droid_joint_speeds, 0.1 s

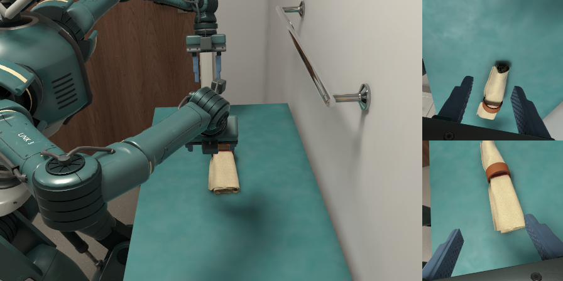R joints 91 52 -92 110 -65 56 -40, 435 -87 150, 0 65 -76, 100 -1 0, 80. L joints 122 69 -122 107 -62 72 121, 425 284 152, 1 -37 -93, 100 1 1, 50. Torso joints 336. Base. Camera 451 -951 679, -2 86 -51, 100 0 -3

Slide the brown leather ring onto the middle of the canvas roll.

done
